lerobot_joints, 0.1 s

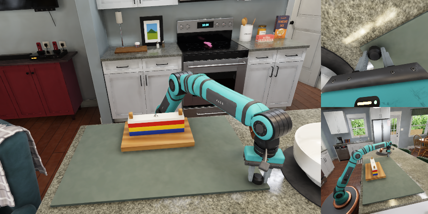R joints -38 32 56 0 92 -144, 772 560 32, -1 0 -100, 5 -100 0, 36. Base. Camera 1345 391 610, -84 -25 -48, -25 97 -5
{"j1.pos": -38.2, "j2.pos": 32.2, "j3.pos": 55.9, "j4.pos": 0.1, "j5.pos": 91.8, "j6.pos": -144.5, "grip.pos": 33, "forward.pos": 0.0, "left.pos": 0.0, "turn_left.pos": 0.0}

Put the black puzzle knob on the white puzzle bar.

{"j1.pos": -37.2, "j2.pos": 29.1, "j3.pos": 57.0, "j4.pos": 0.1, "j5.pos": 93.9, "j6.pos": -145.4, "grip.pos": 29, "forward.pos": -0.1, "left.pos": -0.1, "turn_left.pos": 0.0}
